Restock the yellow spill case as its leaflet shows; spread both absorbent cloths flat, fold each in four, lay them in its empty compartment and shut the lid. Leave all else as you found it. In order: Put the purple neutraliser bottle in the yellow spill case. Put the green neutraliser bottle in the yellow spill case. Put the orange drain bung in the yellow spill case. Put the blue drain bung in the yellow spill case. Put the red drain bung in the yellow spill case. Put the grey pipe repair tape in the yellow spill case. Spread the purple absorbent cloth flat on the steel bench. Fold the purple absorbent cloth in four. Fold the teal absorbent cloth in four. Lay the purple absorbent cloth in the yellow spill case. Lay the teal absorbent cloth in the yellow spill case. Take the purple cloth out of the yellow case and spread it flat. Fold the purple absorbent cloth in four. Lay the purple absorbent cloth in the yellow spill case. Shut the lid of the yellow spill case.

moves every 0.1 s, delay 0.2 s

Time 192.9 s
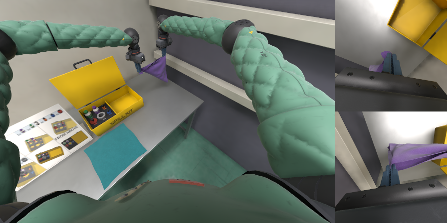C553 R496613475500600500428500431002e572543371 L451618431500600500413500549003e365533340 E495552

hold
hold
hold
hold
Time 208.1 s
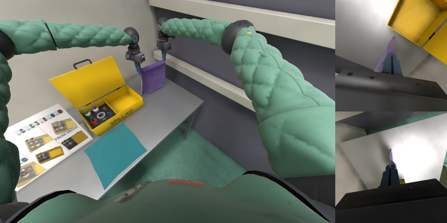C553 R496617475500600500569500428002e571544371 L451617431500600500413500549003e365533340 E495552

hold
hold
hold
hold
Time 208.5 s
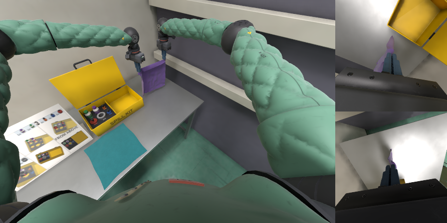C553 R496617475500600500569500428002e571544371 L451617431500600500413500549003e365533340 E495552

hold
hold
hold
hold
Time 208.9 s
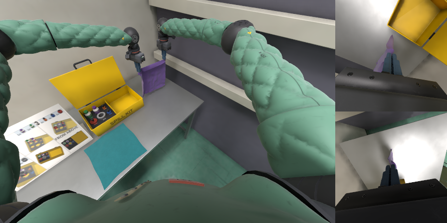C553 R496617475500600500569500428002e571544371 L451617431500600500413500549003e365533340 E495552

hold
hold
hold
hold
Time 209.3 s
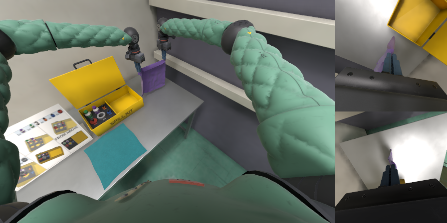C553 R496617475500600500569500428002e571544371 L451617431500600500413500549003e365533340 E495552

hold
hold
hold
hold
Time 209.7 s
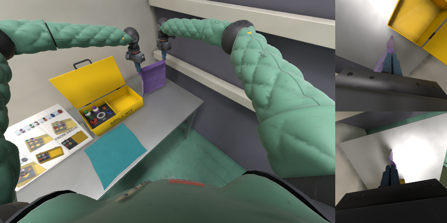C553 R496617475500600500569500428002e571544371 L451617431500600500413500549003e365533340 E495552

R508510493 L507510492500502500500
R515523487 L513523485500504500500
R523532481 L520532479500505500500
R526534475 L525534475500506500500
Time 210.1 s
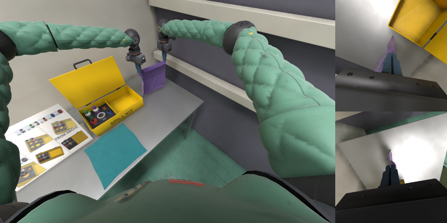C553 R499622472500600500569500428002e576545371 L453622428500600500414500551003e365535341 E495552

R529534472 L528534472500507501500
R529533471 L528533470500507501500e516519512
R530534470 L528533470500507500500e517518512
R530534470 L529533470500508499500
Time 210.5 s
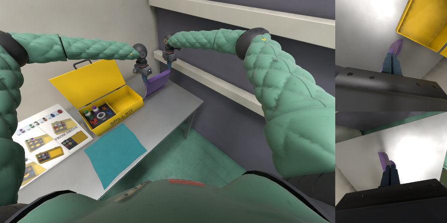C553 R510639460500600500569500428002e592550368 L465639415499600500420499560003e367542343 E495552

R529533471 L529533470500508500500
R530532470e522516493 L529533470500508500500
R530532470 L530532470500507500500
R530532470 L529532469500507500500
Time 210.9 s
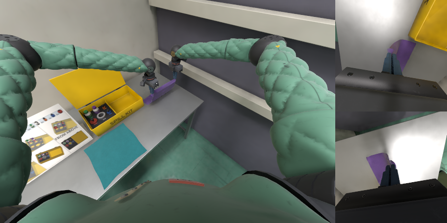C553 R521652449500600500569500428002e607555363 L475652405500600500427500568003e373548347 E495552

R530532469 L529532469500507500500
R530530469 L528530470500507500500
R530530468 L530530468500507500500
R529529469 L529528469500507500500
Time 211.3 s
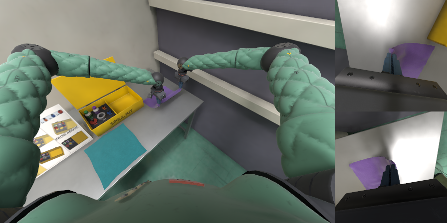C553 R533666436499600500569501428002e620560357 L487666392499600500434499576003e380557351 E495552

R527524472 L526524471500506499500
R524521474e513509492 L523521474500504499500
R519515479e509508494 L519517478500503500500e521515507
R515512482 L515513482500503500500
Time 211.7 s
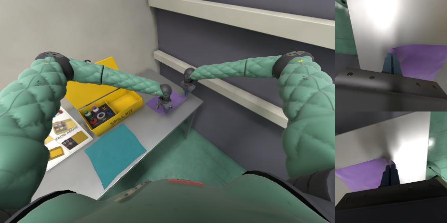C553 R544677424499600500569501428002e630563351 L499677380500600500441500581003e388564354 E495552

R515511484 L514510485500502500500
R513511485 L513511485500502500500
R508506490 L508506490
hold
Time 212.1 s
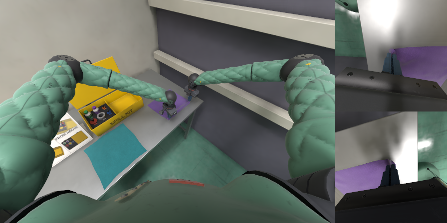C553 R551683418499600500569500428002e636565347 L505683374500600500444499583003e395568356 E495552

hold
hold
hold
hold
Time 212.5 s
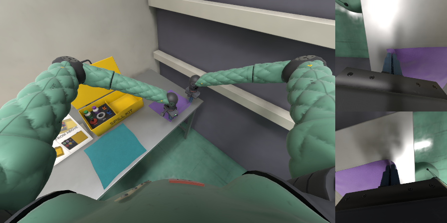C553 R551684417499600500569500428002e637565346 L506683373500600500444500583003e396568356 E495552

R500498499500500500530 L500499499500500500530
R500498499
hold
hold
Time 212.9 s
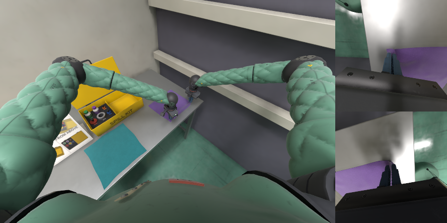C553 R551683417499600500569500428027e637565346 L506684373500600500444500583008e396568356 E495552

hold
hold
R499496499 L499496499
R499484499 L499484499500497500500
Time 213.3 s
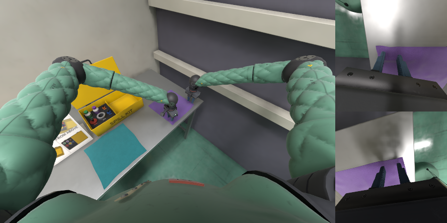C553 R551683417499600500569500428032e637565346 L506684373500600500444500583033e396568356 E495552

R499472500500500499504 L499472499500492500500
R498472500 L498473499500483500500
R497479501 L497480501500475500505
R497487501500500500500 L497487502500471500500
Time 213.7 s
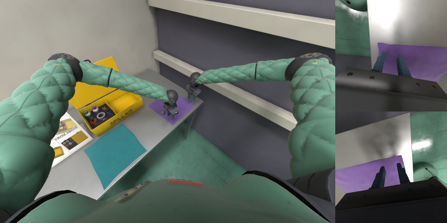C553 R551674417500600500569500428036e638561346 L505674373500600500430499572033e393564356 E495552

R497489502 L497490502500469500500
R497491502 L496492502500469500500
R496493503 L496493502500470499500e496505498
R495494503e490500507 L495494502500470500500
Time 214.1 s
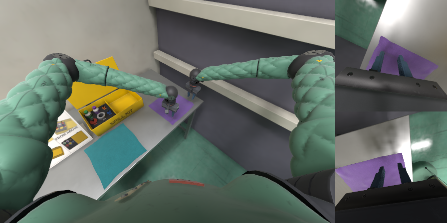C553 R550671418500600500569500428036e638559346 L505671374500600500408500539038e390565355 E495552

R495494503 L495495503500470500500
R494495504 L494496504500470500500
R493496504500500500505 L493496504500469500500
R493496504 L493497504500470500500
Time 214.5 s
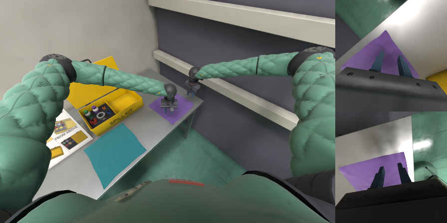C553 R548669421500600500569500428036e636557347 L502668377500600500401500490038e388566354 E495552

R494496504500500500503 L494497504501470500505
R494497505 L494497504501470500500
R494497505 L493498505500470500500e498506498
R493497505 L493498506500470500497
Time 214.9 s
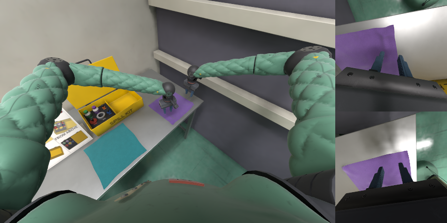C553 R546668423500600500569500428039e634558349 L500668378500600500412500452043e385568352 E495552

R492498505 L493498506500469500500
R492499505 L492499505500469500500
R493498506500500500503 L492498505501470500500
R493498506 L492498505501470500500
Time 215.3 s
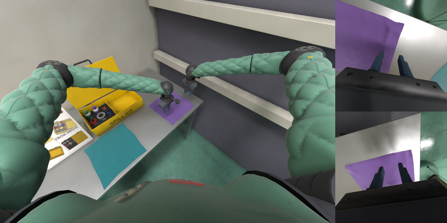C553 R543668426500600500569500428039e631558351 L498668381500600500442499419040e382571351 E495552

R492498505 L493498506501469500503
R492498505 L493499506500470499500
R492498506 L492499505500470499504e497508497
R492498507 L491499506500469500500
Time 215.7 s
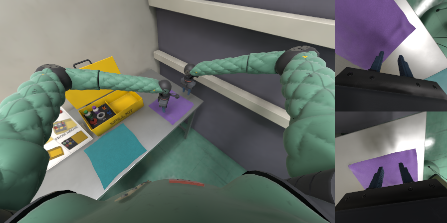C553 R541668429500600499569500428042e628559353 L495668384500600500483500402041e380574349 E495552

R492498507 L492498506500469500500
R492498507501500500506 L492499506500470500500
R492498506501500500503 L491499506500470500500
R492498506 L491498507500469500500
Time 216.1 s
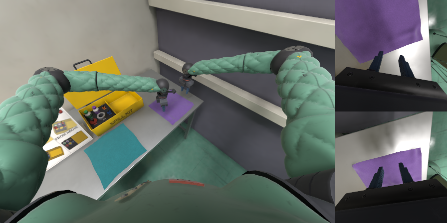C553 R538668432500600500569500428043e624560355 L492668387500600500527500404044e377576347 E495552

R491498507 L491498507501471500505
R489498509 L490499508501477500500
R489498509 L489499509500484500500
R493498506 L492498506500491500497
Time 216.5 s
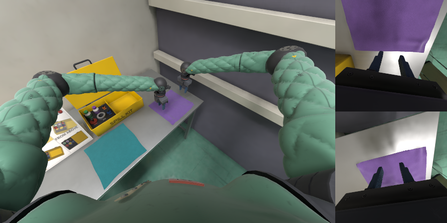C553 R533668436500600500569500428045e620560357 L488668391500600500566500425049e375579345 E495552

Le504501502
hold
hold
hold
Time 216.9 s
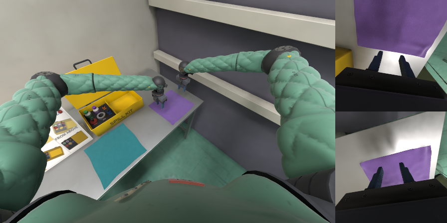C553 R533668437500600500569500428045e619561358 L487668393500600500570500428046e374578345 E495552

L499499499
hold
hold
hold
R500514496500498500500 L502513496500498500500
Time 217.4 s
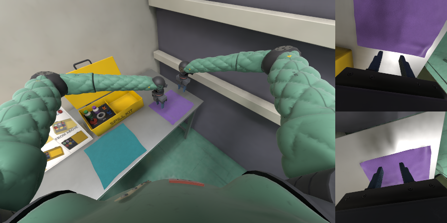C553 R533668437500600500569500428045e619561358 L486668393500600500569500428046e374578345 E495552

R500529494500497500500 L504529494500497500500
R500537493500496500500 L505537492500496500500
R500533495500496499500e484522504 L504534493500496500500
R500526495e486518503 L502526495
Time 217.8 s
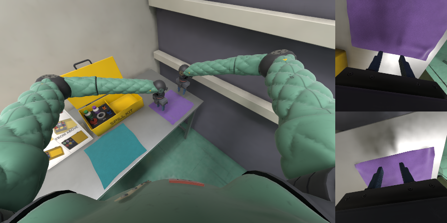C553 R533680436500600500573500431045e617567358 L488680391500600500573500431046e376584345 E495552

R499516497501499500500e488515503 L501517497
R499511497 L500512498
R499510498500500500496 L499511498501500500495
R500506499 L499506499
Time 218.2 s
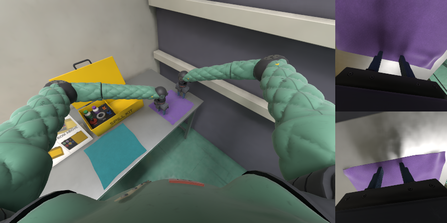C553 R533687435500600500574500433045e615570358 L489687390500600500574500432046e379589344 E495552

R499501499500501500489 L500501499500501500488
R499501499500502500500 L500501499
R499501499500502500490 L499501499500502500490
R500501499500502500500 L499501499
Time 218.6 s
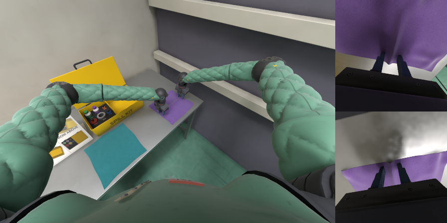C553 R533689435500600500573500431025e614572359 L489689390500600500573500431025e379590345 E495552

R500501499500502500490 L499501499500502500490
hold
R500501499500501500493 L499501499500501500493
R500501499500502500493 L499501499500502500493
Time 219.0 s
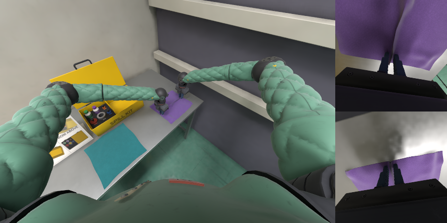C553 R533689436500600500571500430014e614572359 L489689390500600500571500430014e379590345 E495552

R500501499500502500495 L499501499500502500495
R500500499 L499500499
hold
hold
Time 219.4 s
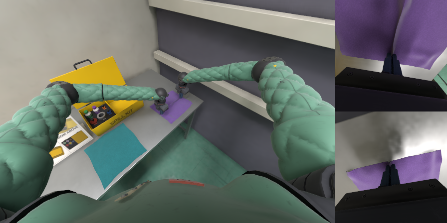C553 R533689435500600500570500428002e614572359 L489689390500600500570500428003e379590345 E495552

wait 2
R499485499 L499485499e501492503
R498468500 L498468500
R498453501500499500500 L497453502501499500500
R498448500500500500500 L496449503500500500500
R498445503500503500500e500478502 L492446510500503500500
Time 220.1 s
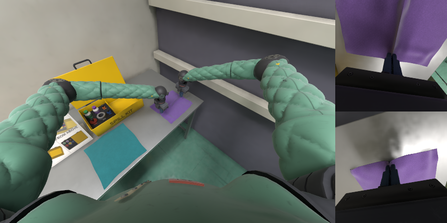C553 R532681435500600500570500429002e617566358 L488681390500600500570500428003e377584345 E495552

R498449506500506500500e495481504 L489450517500506500500
R498454509500509500500e492484505 L485454525500509500500
R499459511500511499500 L483459531499511500500
R499464513499512499500 L481465535499512500500
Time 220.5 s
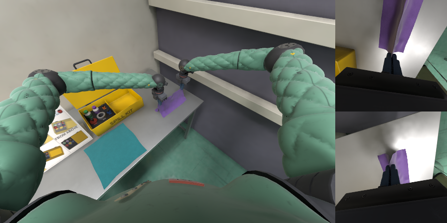C553 R532659438499600500566501425002e620555358 L485659396500600501566501425003e373572346 E495552

R497471515500512500500 L481471536500512500500
R497495511501509501500 L485496526502509501500
R498520504503505502500 L491520513504505502500
R506535490505502503500 L503534493505502503500
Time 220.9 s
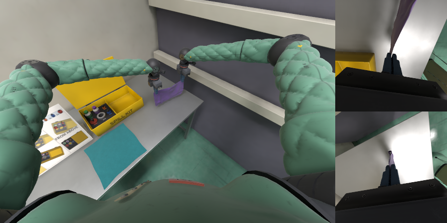C553 R532647444500600500552500415002e618551358 L478647411500600500552500415003e372566346 E495552

R514535476507501504500 L514536476507501504500e512517504
R520534466508500504500 L520534466508500504500e514516505
R521530463508500505500 L521531463508500504500
R521530462508500505500e528516482 L521531462508500505500
